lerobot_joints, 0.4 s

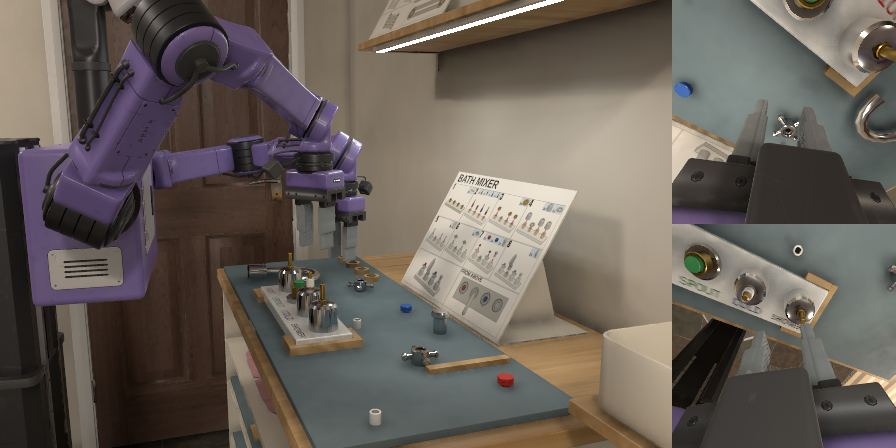R joints 152 32 44 116 -22 -82 39, 417 -132 185, 1 1 -100, 63 -78 0, 35. L joints 97 26 89 91 -46 -112 -49, 509 60 114, -1 0 -100, -49 87 1, 35. Torso joints 720. Base. Camera 226 -1140 395, 22 96 -17, 98 -22 -1
{"right_j1.pos": 151.5, "right_j2.pos": 32.0, "right_j3.pos": 43.8, "right_j4.pos": 116.2, "right_j5.pos": -22.1, "right_j6.pos": -81.6, "right_j7.pos": 38.6, "right_grip.pos": 37, "left_j1.pos": 97.3, "left_j2.pos": 26.3, "left_j3.pos": 88.6, "left_j4.pos": 90.9, "left_j5.pos": -46.3, "left_j6.pos": -112.5, "left_j7.pos": -49.2, "left_grip.pos": 37, "t1.pos": 719.7, "forward.pos": 0.0, "left.pos": 0.0, "turn_left.pos": 0.0}

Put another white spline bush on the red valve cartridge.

{"right_j1.pos": 159.0, "right_j2.pos": 53.8, "right_j3.pos": 29.9, "right_j4.pos": 119.5, "right_j5.pos": -30.7, "right_j6.pos": -92.6, "right_j7.pos": 30.3, "right_grip.pos": 37, "left_j1.pos": 94.2, "left_j2.pos": 4.7, "left_j3.pos": 87.4, "left_j4.pos": 75.3, "left_j5.pos": -50.5, "left_j6.pos": -108.1, "left_j7.pos": -45.6, "left_grip.pos": 37, "t1.pos": 719.2, "forward.pos": 0.1, "left.pos": 0.0, "turn_left.pos": 0.0}
